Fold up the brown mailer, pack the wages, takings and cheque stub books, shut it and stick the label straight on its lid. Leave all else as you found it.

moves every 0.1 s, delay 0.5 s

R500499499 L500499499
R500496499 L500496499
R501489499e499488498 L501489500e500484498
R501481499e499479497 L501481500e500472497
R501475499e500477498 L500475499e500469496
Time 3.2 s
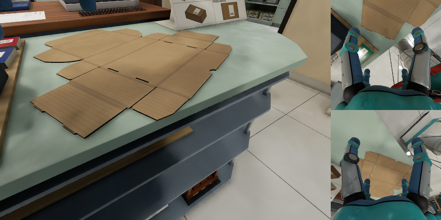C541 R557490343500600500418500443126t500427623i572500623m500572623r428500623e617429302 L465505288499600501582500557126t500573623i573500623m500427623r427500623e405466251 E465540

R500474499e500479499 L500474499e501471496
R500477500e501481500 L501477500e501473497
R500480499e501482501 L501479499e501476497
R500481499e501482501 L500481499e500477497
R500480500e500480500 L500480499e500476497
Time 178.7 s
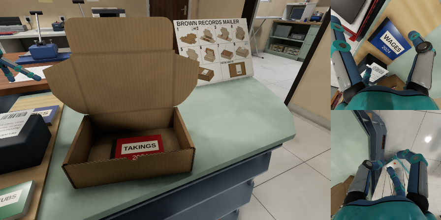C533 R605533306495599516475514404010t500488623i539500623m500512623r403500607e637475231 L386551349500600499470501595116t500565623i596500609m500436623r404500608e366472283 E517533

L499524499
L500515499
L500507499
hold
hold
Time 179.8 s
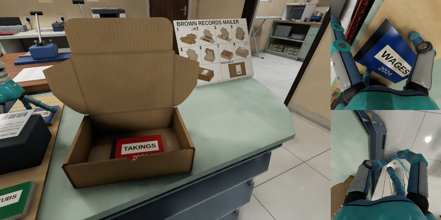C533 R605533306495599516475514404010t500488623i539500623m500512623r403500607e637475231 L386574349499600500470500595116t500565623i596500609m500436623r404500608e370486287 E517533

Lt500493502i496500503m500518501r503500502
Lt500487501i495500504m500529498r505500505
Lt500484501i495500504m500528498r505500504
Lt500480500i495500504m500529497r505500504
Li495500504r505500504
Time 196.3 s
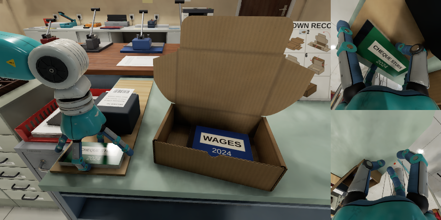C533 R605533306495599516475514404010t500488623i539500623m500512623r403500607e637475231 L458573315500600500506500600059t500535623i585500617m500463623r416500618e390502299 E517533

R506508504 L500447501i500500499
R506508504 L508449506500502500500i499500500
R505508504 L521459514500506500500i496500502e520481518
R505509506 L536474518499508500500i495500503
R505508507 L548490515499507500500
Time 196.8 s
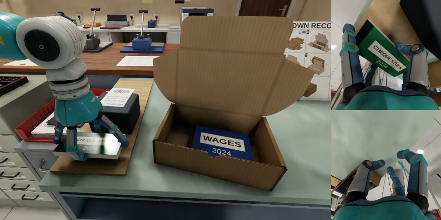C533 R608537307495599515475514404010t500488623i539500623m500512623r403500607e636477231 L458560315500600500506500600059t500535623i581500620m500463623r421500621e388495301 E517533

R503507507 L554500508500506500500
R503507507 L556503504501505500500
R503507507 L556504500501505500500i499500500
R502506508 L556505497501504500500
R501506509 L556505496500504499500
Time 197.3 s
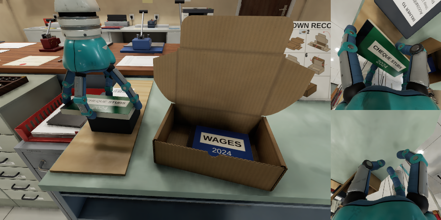C533 R611542311495599515475514404010t500488623i539500623m500512623r403500607e635480233 L473542322500600499516501599059t500535623i577500621m500463623r421500621e401488310 E517533

R501505510 L556505494500504499500
R501505510 L555505493501503500500
R500505509 L555506492501502500500
R500503507 L541512494
L516521498
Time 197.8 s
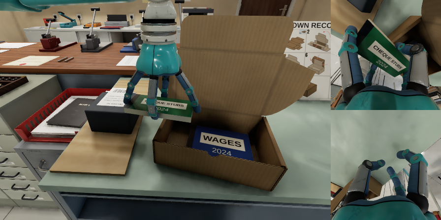C533 R612547315495599515475514404010t500488623i539500623m500512623r403500607e633483237 L504545322500600500525501597059t500535623i577500621m500463623r421500621e432492315 E517533

R499499500 L500529501
L497533501500500499500
L499531499
L500521499
L499511499
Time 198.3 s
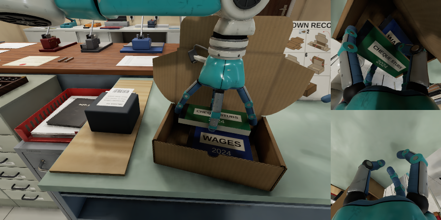C533 R612550320495599515475514404010t500488623i539500623m500512623r403500607e630485241 L527553320499600500528500596059t500535623i577500621m500463623r421500621e455494311 E517533

L499504500
hold
L500498499
hold
hold
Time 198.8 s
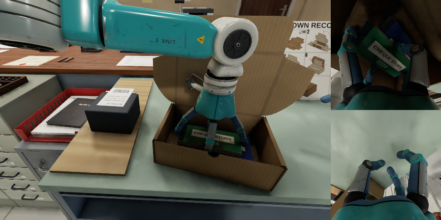C533 R612550320495599515475514404010t500488623i539500623m500512623r403500607e630485241 L526567320500600500528500596059t500535623i577500621m500463623r421500621e456501308 E517533

hold
R500497499
hold
hold
hold
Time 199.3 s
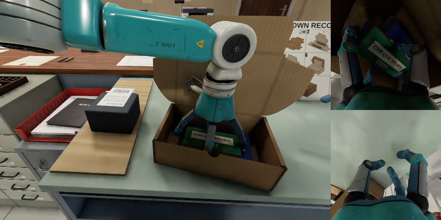C533 R612550320495599515475514404010t500488623i539500623m500512623r403500607e630485241 L526567320500600500528500596059t500535623i577500621m500463623r421500621e456501308 E517533

L499500499
L499503499
L500505499
L500506499
L500507499
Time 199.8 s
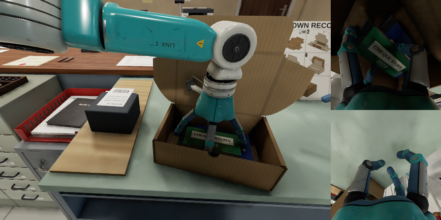C533 R612549320495599515475514404010t500488623i539500623m500512623r403500607e630485241 L526567320500600500528500596059t500535623i577500621m500463623r421500621e456501308 E517533

L499508499
hold
hold
R483503511
R465508522
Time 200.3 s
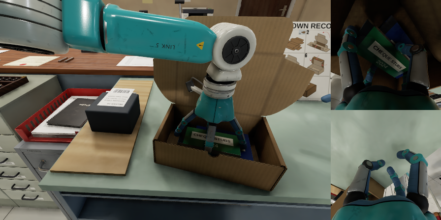C533 R612549320495599516475514404010t500488623i539500623m500512623r403500607e630485241 L526568321500600500528500596059t500535623i577500621m500462623r421500621e456502308 E517533

R458508522
R460507513
R473503495
R486500480 L499508499
R488499476
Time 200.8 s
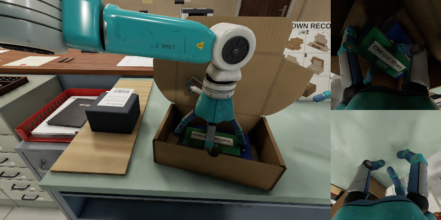C533 R603552326495599515476514404010t500488623i539500623m500512623r403500607e626486246 L526568321500600500528500596059t500535623i577500621m500462622r421500621e456502308 E517533

R482499480
R475500487r499500499
R472500495
R472500506
R475500513
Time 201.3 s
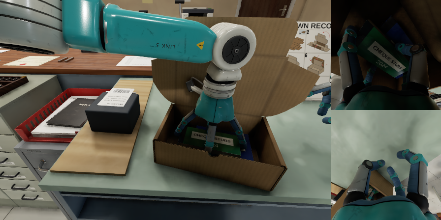C533 R591553321496599516475515404010t500488623i539500623m500512623r404500609e625488248 L526568321500600500528500596059t500535622i577500621m500462622r421500621e456502308 E517533

R484500510r495500496
R496499503
R514498493
R529498485
R539494480
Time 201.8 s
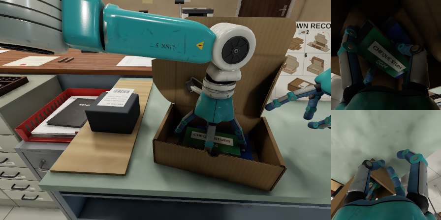C533 R578553321495599516475514404010t500488623i539500623m500512623r408500611e621490252 L526568321500600500528500596059t500535622i577500621m500462622r421500621e456502308 E517533

R539491479
R524492487
R508497495
hold
R500499501
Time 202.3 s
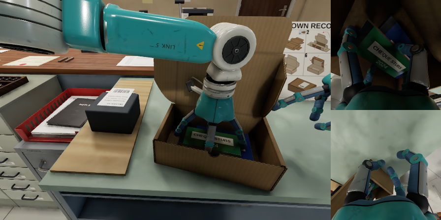C533 R588552315495599516476514404010t500488623i539500623m500512623r404500608e627488245 L526568321500600500528500596059t500535622i577500621m500462622r421500621e456502308 E517533

hold
hold
R500500501
R501500502
hold
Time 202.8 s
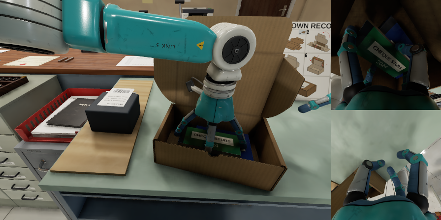C533 R594550312495599516475514404010t500488623i539500623m500512623r404500608e631486240 L526568321500600500528500596059t500535622i577500621m500462622r421500621e456502308 E517533

hold
hold
Lt500492498m500513498
Lt500499500i500500501m500501500
Lt500502500i500500501m500499500
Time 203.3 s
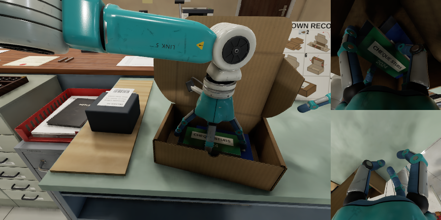C533 R594551312495599516476514404010t500488623i539500623m500512623r404500608e631486240 L526568321500600500528500596059t500535622i577500621m500462622r421500621e456502308 E517533

Lt500503500i499500500m500497500
Lt500505501i500500499m500496501
Lt500505501
Lt500506501i499500500m500495501
Lt500507501m500494501
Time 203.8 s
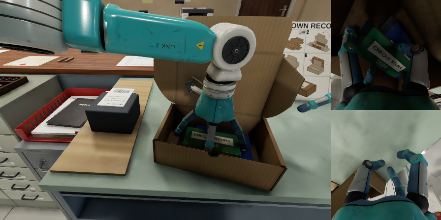C533 R594551312495599516475514404010t500488623i539500623m500512623r404500608e631486240 L526568321500600500528499596061t500535622i578500621m500461622r421500621e456502308 E517533

Lt500508502m500493502
Lm500493502
Lt500508502m500492502
Lt500509501m500492502
Lt500509501m500491502
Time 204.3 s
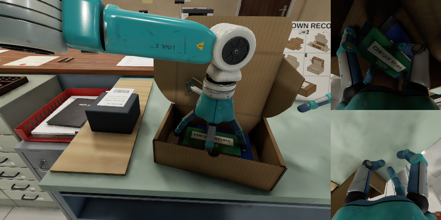C533 R594551312495599516475514404010t500488623i539500623m500512623r404500608e631486240 L526568321500600500528499596063t500536621i577500621m500460621r421500621e456502308 E517533

L499508499
Lm500491502
Lm500490502
hold
Lt500507502
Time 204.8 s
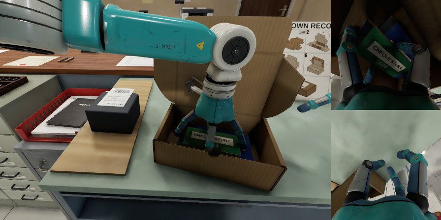C533 R594551312495599516475514404010t500488623i539500623m500512623r404500608e631486240 L527568321500600500528500596068t500540622i577500621m500459622r421500621e456502308 E517533

Lm500489502
Li499500501
L498502499m500489502
L498492499t500505501
L499479499m500498500
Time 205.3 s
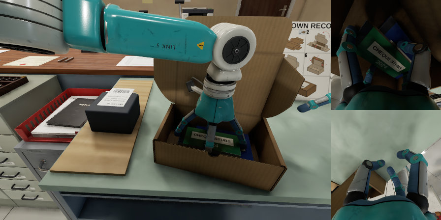C533 R594551312495599516475514404010t500488623i539500623m500512623r404500608e631486240 L527568321500600500528500596069t500541622i577500621m500458622r421500621e456502308 E517533

R499498499 L500465499t500498500i504500498m500507499r497500498
L500459499t500497499i511500494m500508499r490500494
L499459499t500497499i514500491m500506499r487500491
L500468499i513500491r489500493
L500484499i510500493r491500493
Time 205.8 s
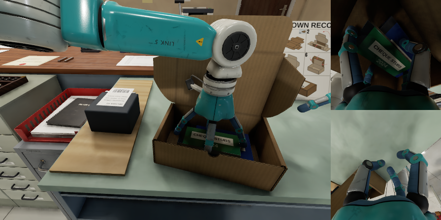C533 R594551312495599516475514404010t500488623i539500623m500512623r404500608e630486240 L526564320500600500528500596084t500546624i576500622m500449624r422500621e455500309 E517533

Li507500495r494500495
hold
Lr498500498
R492497490502500501500 L492496495t500495500m500505500
R478495475504501503500 L479491488501500499500i501500499
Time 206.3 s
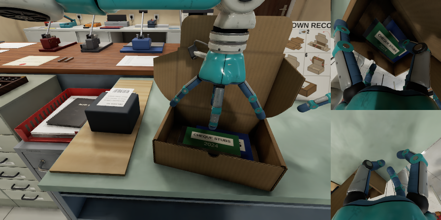C533 R594551312495599516475514404010t500488623i539500623m500512623r404500608e630486240 L526547320500600500528500596073t500543623i592500612m500457623r408500612e454491312 E517533

R464492473506501505500 L467489487t500495500m500505500
R454489483506500506500 L461492494501501498500t500495500m500505500
R448489495505499506500e492503513 L459495503502501498500t500495500m500505500
R448489504504499505500e485507522 L459497508502501498500t500495500m500505500
R449488509504500504500e480509527 L460497511501501498500t500495500m500505500
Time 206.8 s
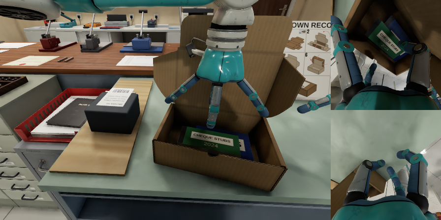C533 R588550306492598520474517405010t500488623i539500623m500512623r404500608e632486236 L520545317501600501528499596065t500539623i595500610m500460623r404500609e449491314 E517533

R449488512504500504500e476508530 L460498514501501499500t500495500m500505500
R450489514503499504500 L461500516501501499500t500495500m500505500
R450489516503499504500 L463501518501500498500t500495500m500505500
R450488517503499503500 L464501520501500498500t500495500m500505500
R450488518503499503500 L464502522502501499500t500495500m500505500
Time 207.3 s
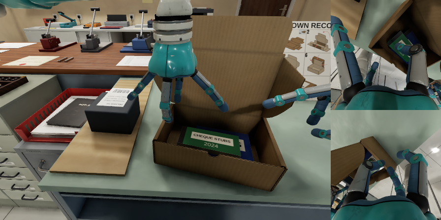C533 R559544306483594529473524407010t500488623i539500623m500512623r404500608e627489244 L498543321505600504530495595051t500531623i595500610m500467623r404500609e425490316 E517533

R458496516502499503500 L466503524502501499500t500495500m500505500
R471509511502500503500 L469504526501500498500t500495500m500505500
R484522506 L471505527501500498500t500495500m500505500
R494533501 L472505528502500499500t500495500m500505500
R499537499 L474507530502500499500t500495500m500505500
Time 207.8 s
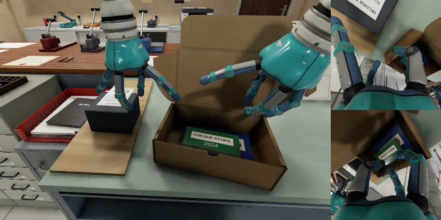C533 R534538315477592533473527407010t500488623i539500623m500512623r404500608e610492260 L479544331507600506531492595037t500524623i595500610m500473623r404500609e405488312 E517533

R500535499 L476508533502501499500t500495500m500505500
R501527500 L479508534502501499500t500495500m500505500
R501519499 L481509535501500498500t500495500m500505500
R500511499 L487507527501500499500t500495500m500505500
L494503512m500505500
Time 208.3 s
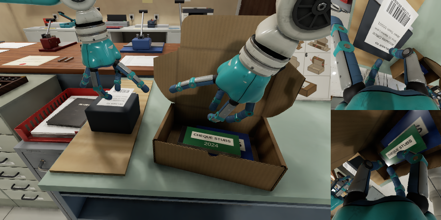C533 R525552318475590534473527408010t500488623i539500623m500512623r404500608e602501262 L463547346510599509531489595023t500517623i595500610m500480623r404500609e394487307 E517533

L499499502501500500500m500506500
Ri502500501 Lt500497499i501500499m500505498
Lt500492496i499500500m500512494r503500503
R500501499i503500501 Lt500500501i502500498m500501500r499500500
R500504499 Lt500502501i503500497
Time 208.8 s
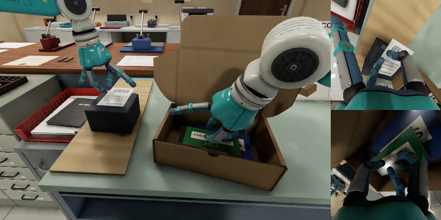C533 R526562319475590535473528408010t500488623i539500623m500512623r404500608e600506260 L455552361512599510532487594008t500509623i595500610m500487623r404500609e396488307 E517533

R500506499i504500501 Lt500503501i503500497
R499507499i505500501 Li503500497
R499508499i506500501
R499509499i505500501
Ri504500501
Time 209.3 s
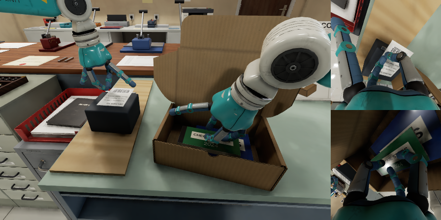C533 R526562319475590535473528408010t500488623i538500623m500512623r404500608e600506260 L455552361512599511531486594001t500507623i593500611m500493622r404500609e395488307 E517533

Ri503500501
Ri501500501
Ri499500501
Ri498500501
R498505498i498500501 L502496502501500504500
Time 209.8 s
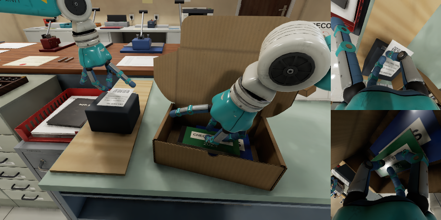C533 R526563319476590535473529408010t500488623i536500620m500512623r404500608e600506261 L455552361512599511531486594003t500508623i593500611m500492623r405500610e395488308 E517533

R498506498i498500501 L506491507503499511500
R499507499 L519490508505498514500
R499507499i503500501 L535493503505498513500
R499508499i505500502 L541498497503498510500
R499508499i505500502m500500501 L539502491502499505500
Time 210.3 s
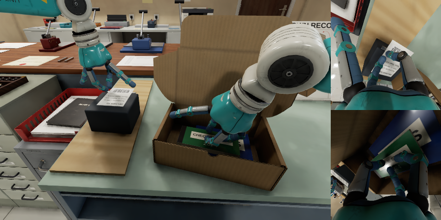C533 R526564319476590535473528408010t500488623i530500618m500512623r404500608e600507260 L455551362510599511532486594003t500508623i593500611m500492623r405500610e397488308 E517533

R499508498i505500502 L526503484501500502500
R499509498i505500502 L506501478
Ri505500502m500504502 L498499474r499500499
Ri505500502m500506503 L501499473
R499509498 L509500475
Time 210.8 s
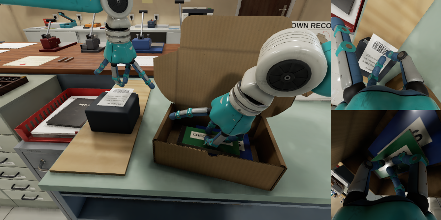C533 R526565319475590535473528408007t500489623i527500615m500509622r404500608e599507260 L473549361489598518531486594003t500508623i593500611m500492623r405500610e416487315 E517533

L518499479
L524499486
R500510499 L527499496r494500495
L522500501r493500494
Ri501500502m500505503 L513500501r493500493
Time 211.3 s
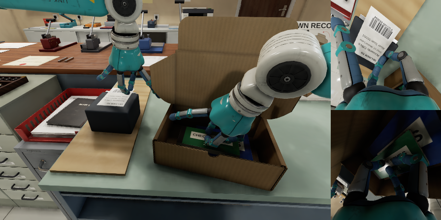C533 R526565319475590535473529408005t500489623i526500614m500507621r404500608e600507260 L476550349489598518530486594003t500508623i593500611m500492623r409500613e414489315 E517533

Ri501500501 L495499502r493500493
Ri500500501 L476499503r493500493
Rm500505503 L461496504r492500492
R500509499 L454492504
Ri503500502m500505503 L463491503r495500496
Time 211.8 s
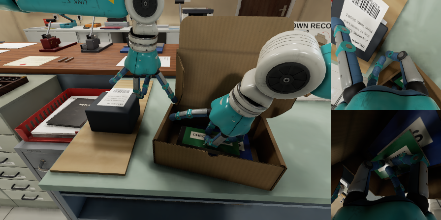C533 R526565319475590535473529408005t500489623i526500613m500507621r404500608e599507260 L485550347489598518531486594003t500508623i593500611m500492623r408500613e423490316 E517533

R500509499 L482495501r498500498
R500510499 Lr500500499
Lr501500501
hold
hold
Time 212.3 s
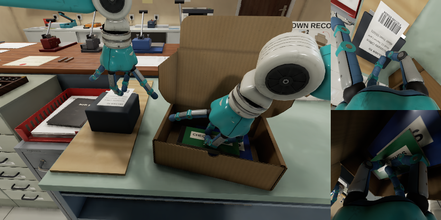C533 R526566319475590535473529408003t500489623i524500612m500505619r404500608e599508260 L466547348489598518531486594003t500508623i593500611m500492623r403500608e406487313 E517533

hold
L501500502
hold
L500500502
Ri502500502m500505503
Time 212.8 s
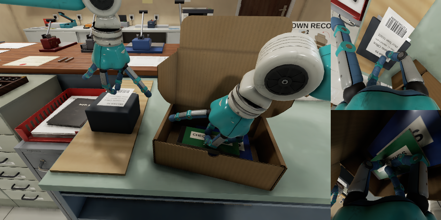C533 R526566319475590535473529408003t500489623i524500611m500505619r404500608e599508260 L466547348489598518531486594003t500508623i593500611m500492623r403500608e405486312 E517533

Rt500499500
R500507499499501502500 L498496502500500499500
R500491498500503505500 L490482512500502495500
R500475497501505509500 L483468522501505491500
R499467497504509514500i502500502m500506503 L489458527503506490500
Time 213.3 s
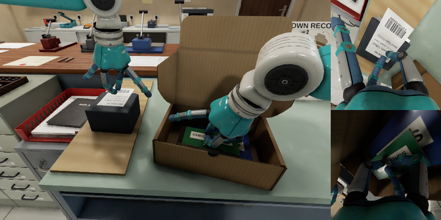C533 R526566319475590535473529408003t500489623i524500611m500505619r404500608e599508260 L466547349489598518532486594003t500508623i593500611m500492623r403500608e405486313 E517533

R499474496505513518500t500501500m500504502 L501457526504506492500
R501485499505511516500i502500501m500502501 L510466520503505495500
Ri502500501 L508484508
R499498500501501502500i502500501
Ri501500501
